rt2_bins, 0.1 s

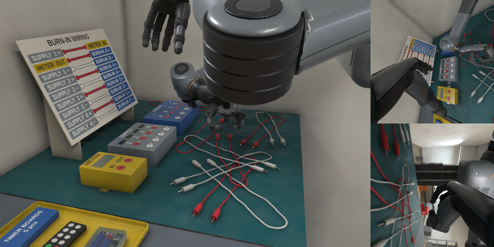R 373 -46 107, -28 75 -60, -96 -18 22, 7, tips 17 30 107, 25 63 108, 6 44 75, -13 40 67. L 490 75 333, 12 18 -98, -62 78 7, 96, tips 17 13 122, 29 -106 123, 6 -107 125, -18 -107 121. Base. Camera 252 762 424, 26 -90 -35, -96 -28 0

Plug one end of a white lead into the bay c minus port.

0 122 129 126 126 128 144 237 128 128 128 128 128 128 128 128 128 128 128 128 128 128 128 128 128 128 0 128 128 128 128 128 128 128 128 128 128 128 128 128 128 128
